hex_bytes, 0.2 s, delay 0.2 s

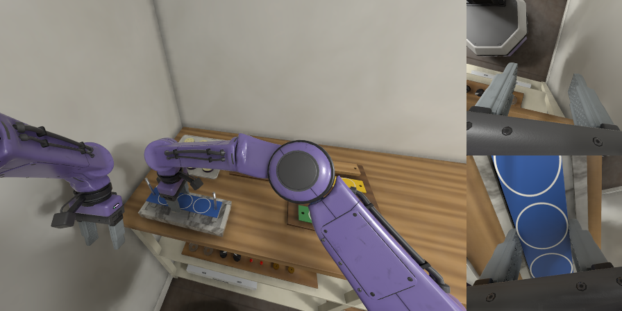R -178 517 337, 0 100 0, -24 0 -97, 57. L -325 465 185, -5 91 -40, -99 0 13, 64. Base. Head -3 43. Camera 1447, 0 68 73, 100 0 0

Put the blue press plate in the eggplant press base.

8077FC8147F48067FA48D80080080080080080051B800800800800800
